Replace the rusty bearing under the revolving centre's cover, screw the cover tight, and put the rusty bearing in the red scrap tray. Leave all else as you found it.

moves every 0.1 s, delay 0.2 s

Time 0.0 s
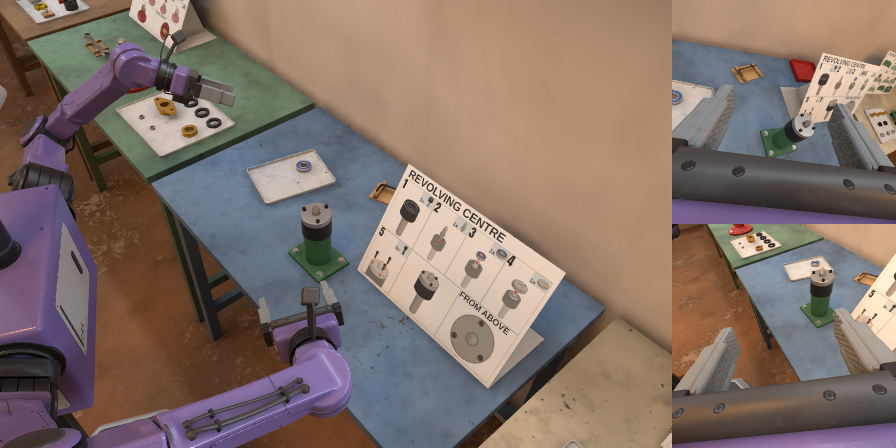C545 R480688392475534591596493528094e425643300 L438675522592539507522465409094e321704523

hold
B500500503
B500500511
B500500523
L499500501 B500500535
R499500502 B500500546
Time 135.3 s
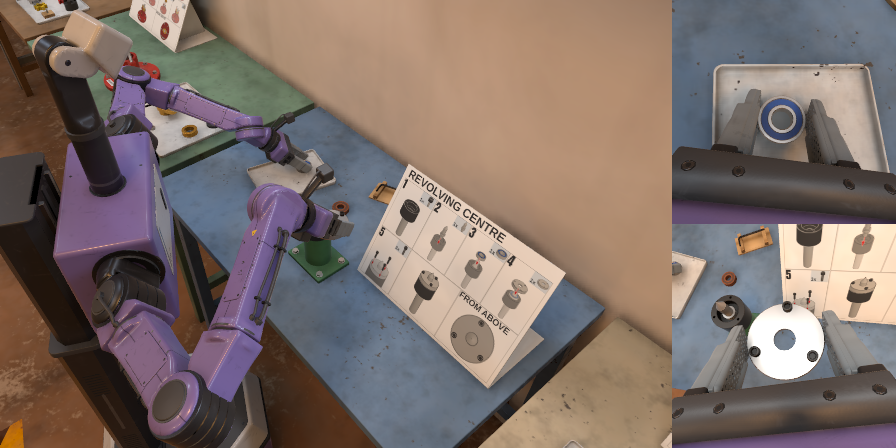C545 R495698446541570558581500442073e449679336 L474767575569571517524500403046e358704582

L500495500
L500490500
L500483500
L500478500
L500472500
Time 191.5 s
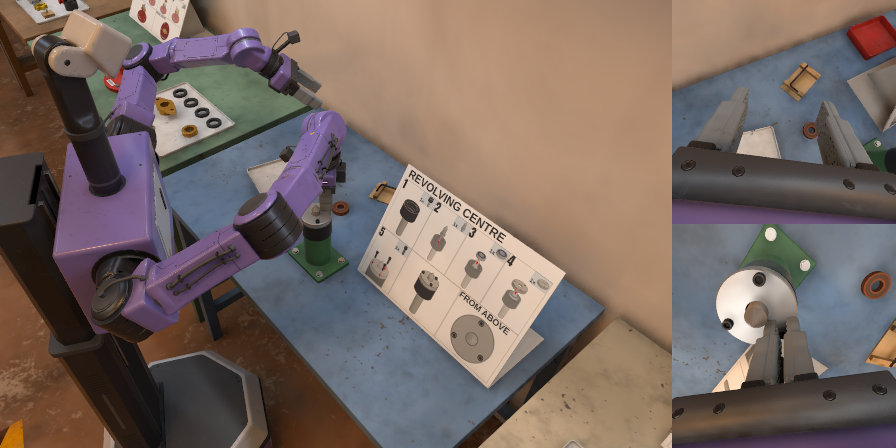C545 R491730490500600500514500599008e470664409 L485698558576564505506500400068e370690584

R500500500500574500500
R500500500500574500500
R500500500500574500500
R500500500500574500500
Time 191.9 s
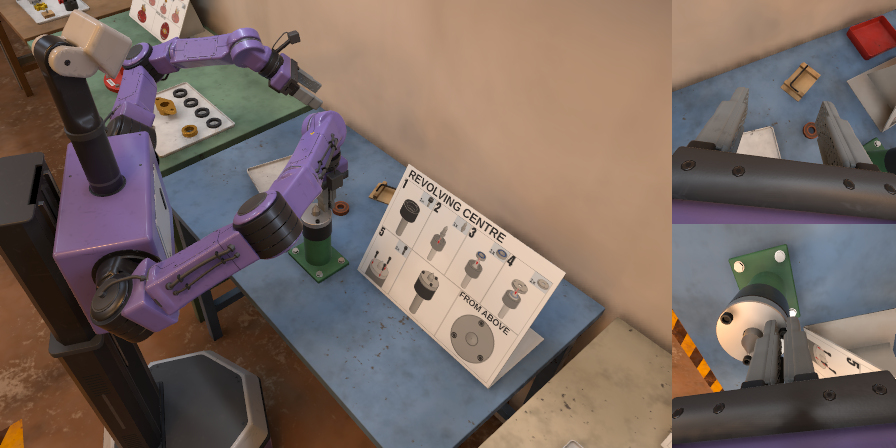C545 R491730490500600500586500551008e470664409 L485698558576564505506500400068e370690584

R500500500500574500500e497495502
R500500500500574500500
R500500500500574500500
R500500500499574500500
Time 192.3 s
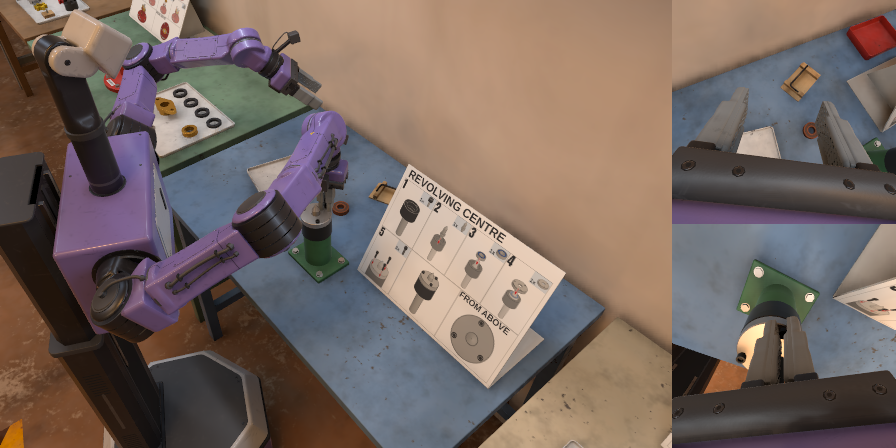C545 R491730490500600500594500465008e469663409 L485698558576564505506500400068e370690584

R500500500500574500500
R500500500500574500500
R500500500500574500500
R500500500500574500500e495494503
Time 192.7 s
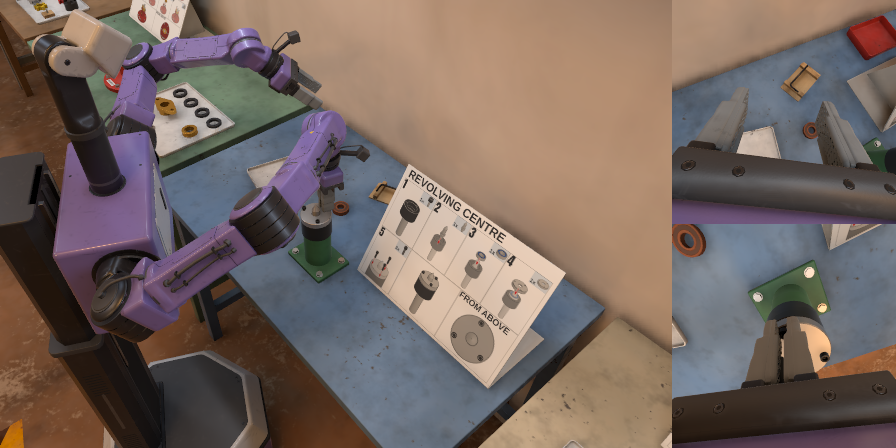C545 R491730490500600500531500405008e468662410 L485698558576564505506500400068e370690584

R500500500500574500500
R500500500500574500500
R500500500500574500500
R500500500500574500500
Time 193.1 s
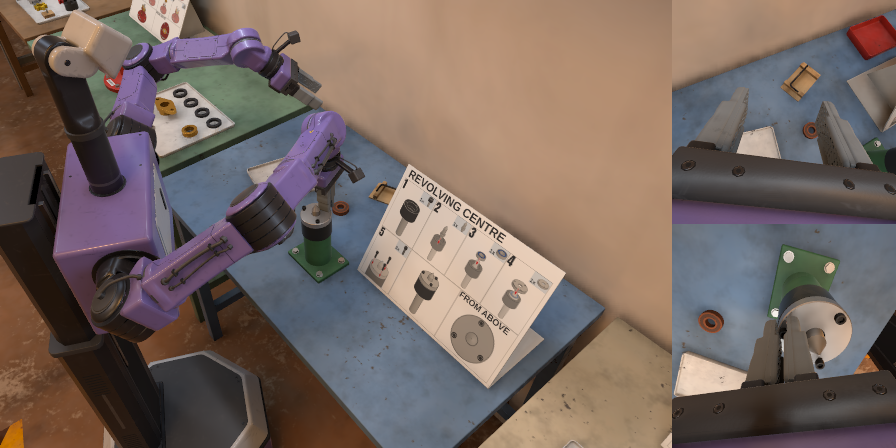C545 R491731490500600500446500416008e467660410 L485698558576564505506500400068e370690584

R500500500500574500500
R500500500500570500500
R500500500500549500500
R500500500500526500500
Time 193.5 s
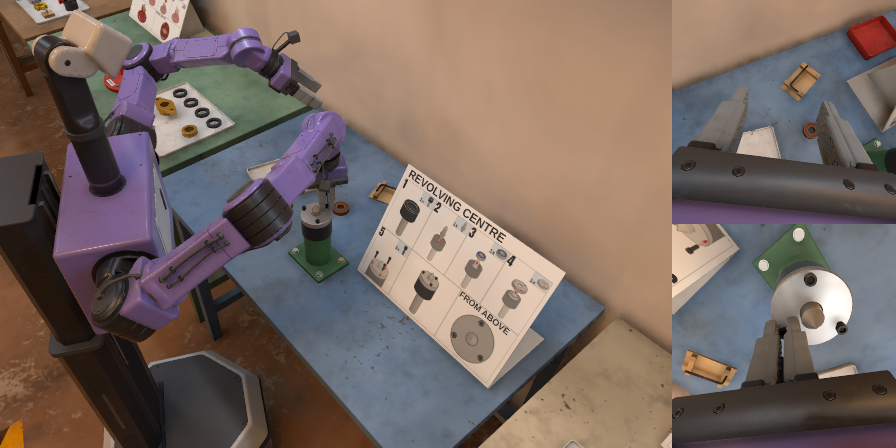C545 R491731490500600500401500490008e466659411 L485698558576564505506500400068e370690584

hold
hold
hold
R500500500500499500510
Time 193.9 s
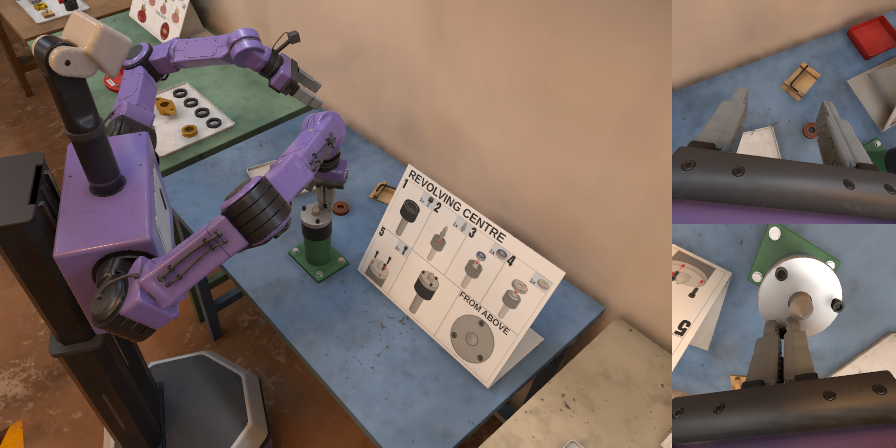C545 R491731490500600500403500523008e465658412 L485698558576564505506500400068e370690584

R500500500500499500505
R499500500500496500500
R499499501500475500500
R499499502500451500500
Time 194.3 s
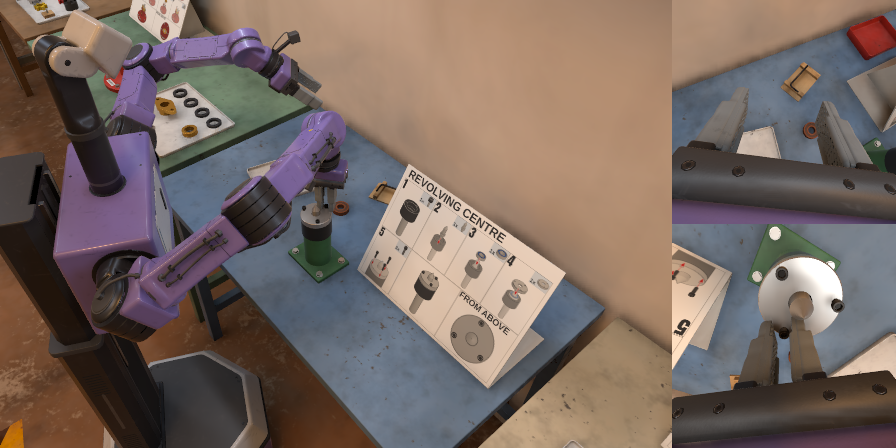C545 R491731490500600500402500522013e465658412 L485698558576564505506500400068e370690584

R500499501500433500500e503503499
R501500498500427500500
R502500497500426500500
R503500497500426500500
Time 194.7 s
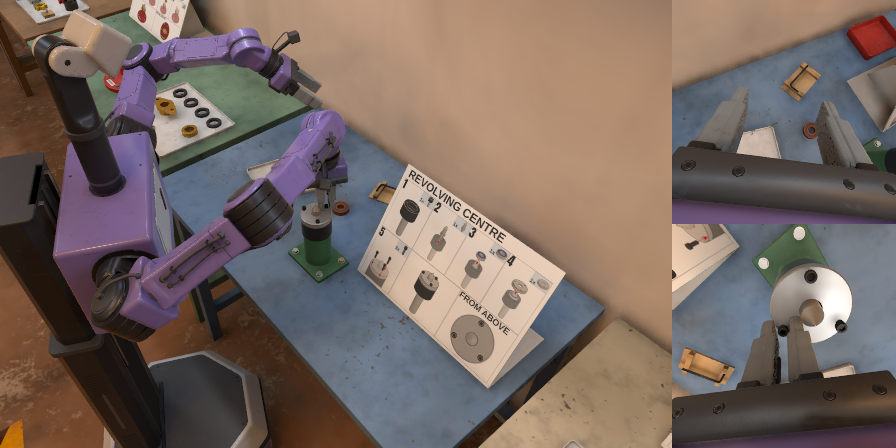C545 R490730490500600500406500466013e466659411 L485698558576564505506500400068e370690584

R503500499500426500500
R502500500500426500500
R500500502500426500500
R500500502500426500500
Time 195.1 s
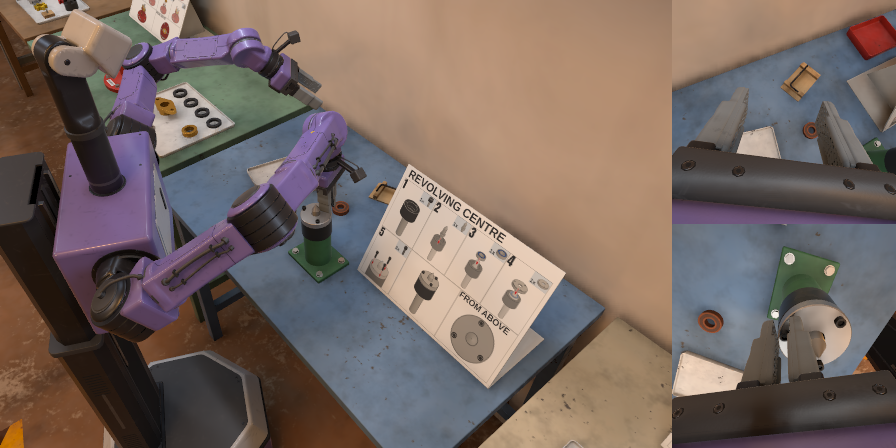C545 R491730489500600500467500405013e468660410 L485698558576564505506500400068e370690584

R499500502500426500500
R499500501500426500500e500501501
R498500501500426500500
R498500501500426500500
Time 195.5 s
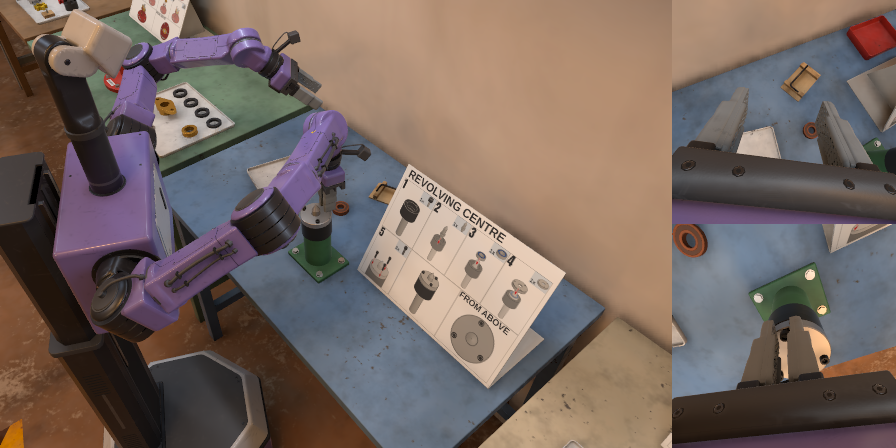C545 R491730490500600500553500415013e469662410 L485698558576564505506500400068e370690584

R498499501500426500500
R499500500500426500500
R499500498500426500500
R500500497500426500500
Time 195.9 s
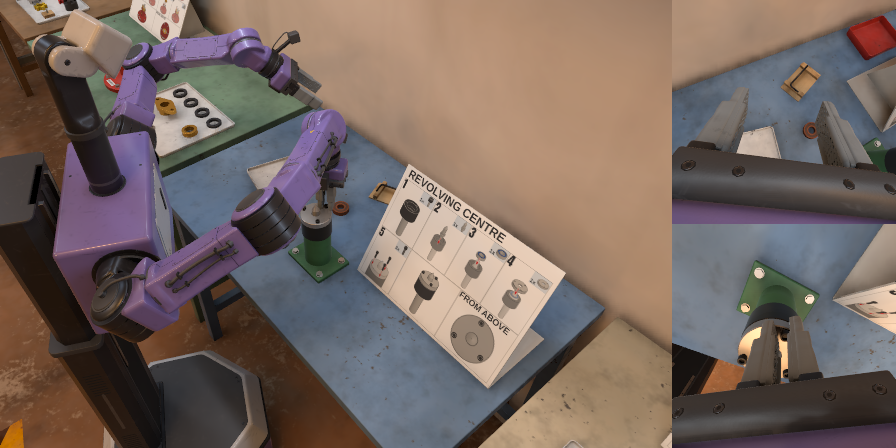C545 R490730490500600500599500488013e469663410 L485698558576564505506500400068e370690584

R501500496500426500500
R503500497500425500500
R503500499500425500500
R502500500500426501500
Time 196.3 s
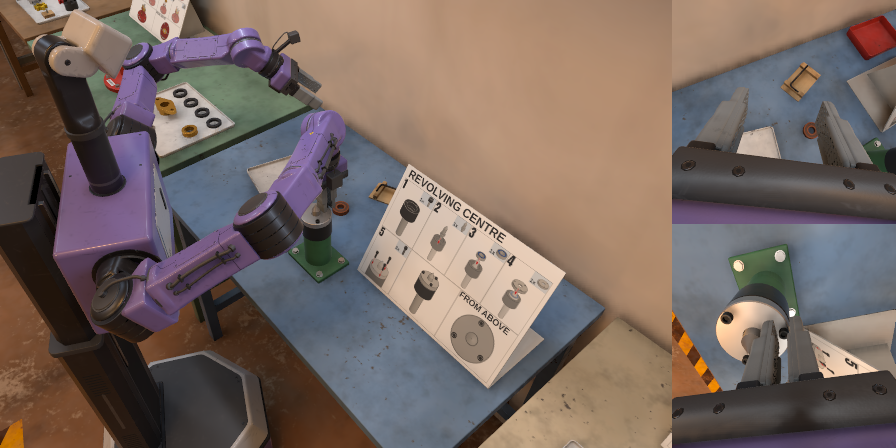C545 R491730490500600500571500570013e470664409 L485698558576564505506500400068e370690584

R499500501499426500500
R497500500499430500500e499498501
R497500500500450500500
hold
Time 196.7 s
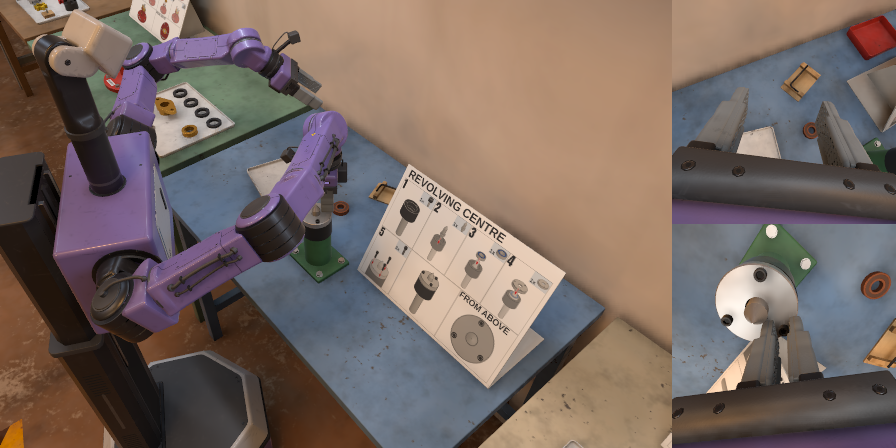C545 R491730489500600500490500600013e470665409 L485698558576564505506500400068e370690584

hold
hold
hold
R500499500500500500487
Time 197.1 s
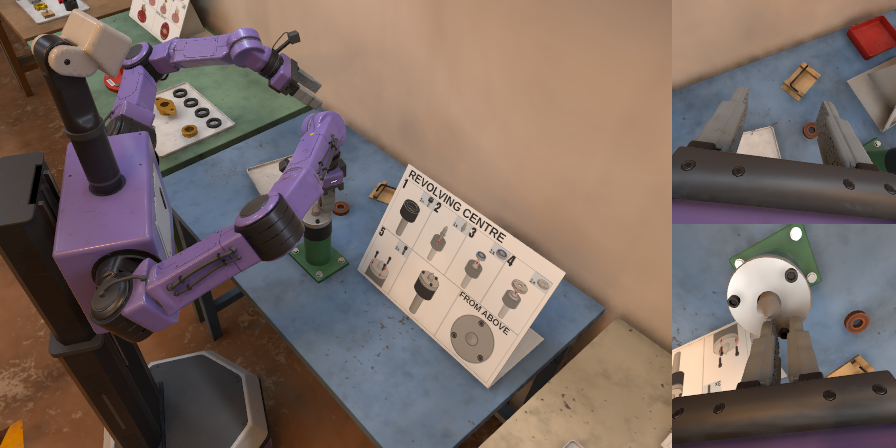C545 R491731489500600500458500591013e470664409 L485698558576564505506500400068e370689584

hold
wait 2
R500500500500504500500
R499499500500525500500
R499499500500549500500
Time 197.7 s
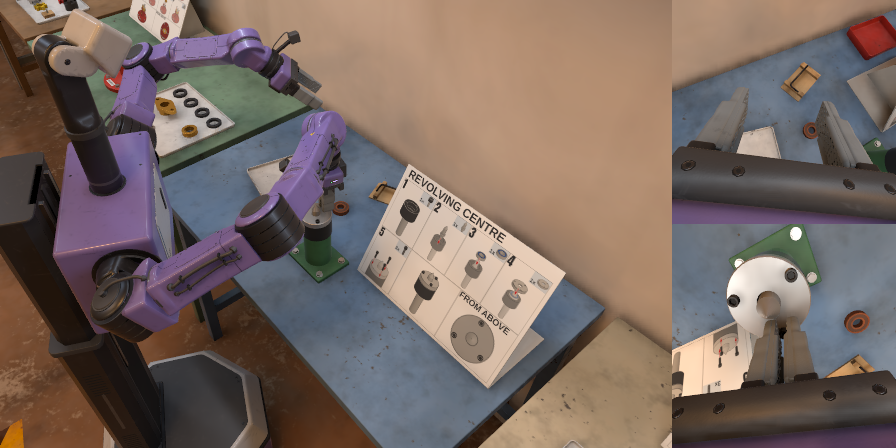C545 R491730490500600500458500591009e470664409 L485698558576564505506500400068e370689584

R499499500500567500500
R499499500500573500500
R499499500500574500500
R499499500500574500500e497496502
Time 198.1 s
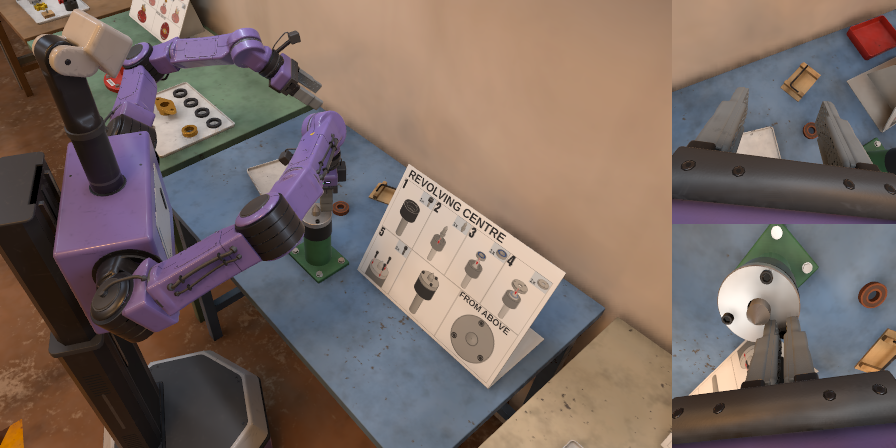C545 R491731490500600500503500600008e470664409 L486698558576564505506500400068e370689584

R499499500500574500500
R499499500500574500500
R499499500500574500500
R499499500500574500500
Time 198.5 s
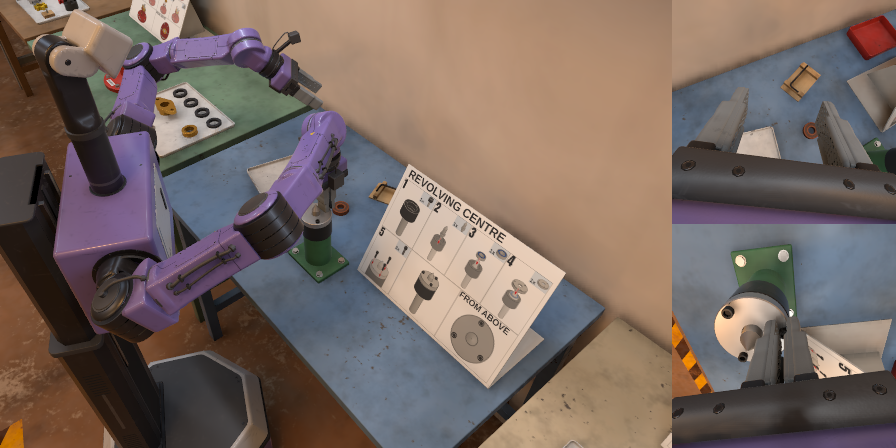C545 R491731490500600500580500560008e470663409 L486698558576564505506500400068e370690584

R499499500500574500500
R499499500500574500500
R499500500500574500500
R499500500500574500500e496494502
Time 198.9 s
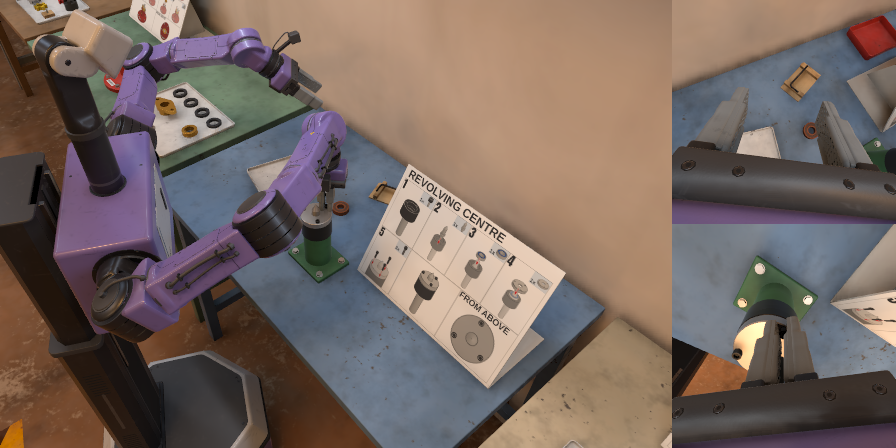C545 R491731490500600500597500476008e469663409 L486698558576564505506500400068e370690584

R499500500500574500500
R499500500500574500500
R499500500500575500500
R499500500500575500500
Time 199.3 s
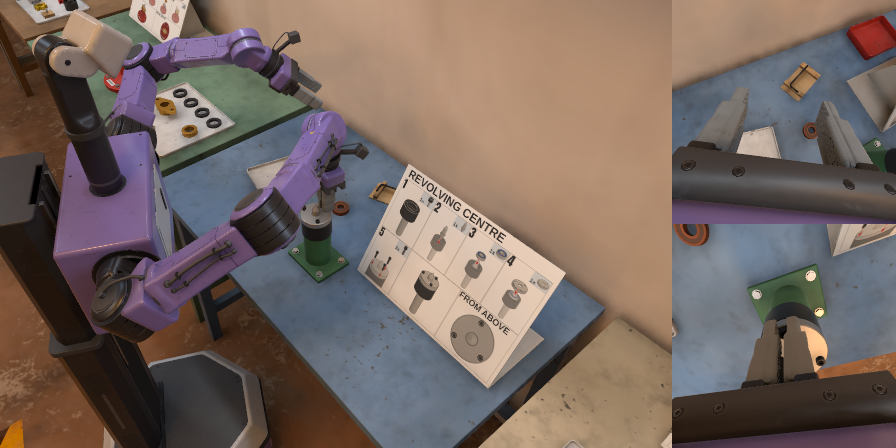C545 R491731490500600500542500409008e468661410 L486698558576564505506500400068e370690584

R499500500500574500500
R499500500500574500500
R499500500500574500500
R499500500500574500500
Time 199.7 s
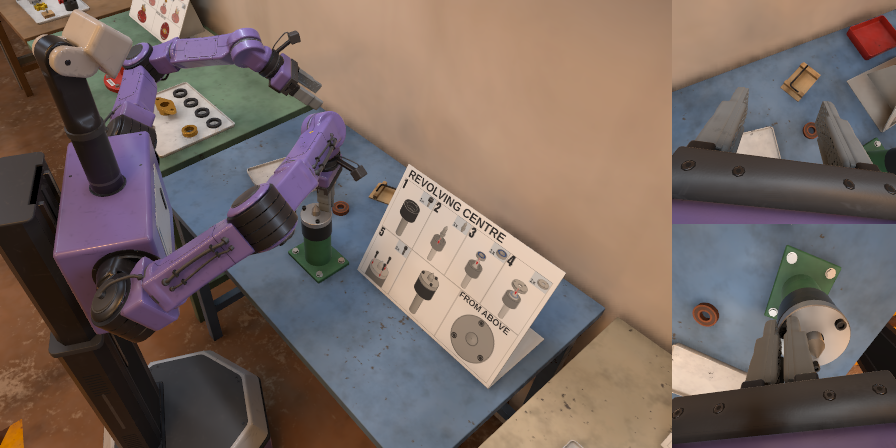C545 R491731490500600500455500411009e467660410 L486698558576564505506500400068e370690584

R499500500500574500500e494493504
R499500500500570500500
R499500500500550500500
hold
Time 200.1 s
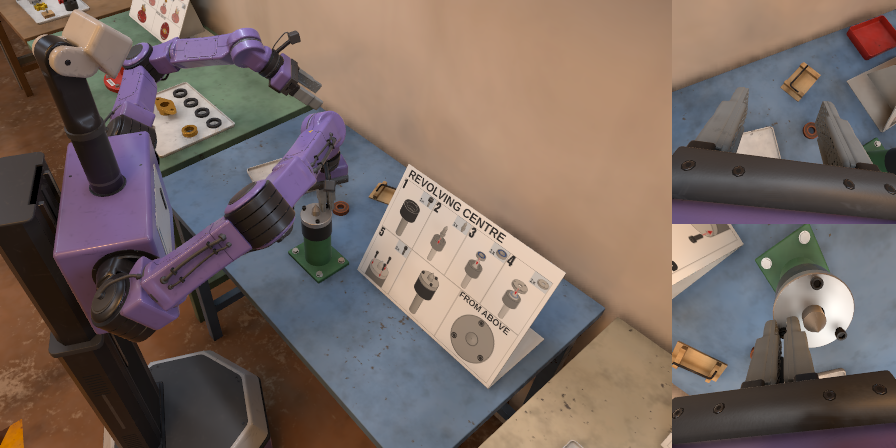C545 R491731490500600500402500479008e466659411 L486698558576564505506500400068e370690584

hold
hold
hold
R499500500500500500510
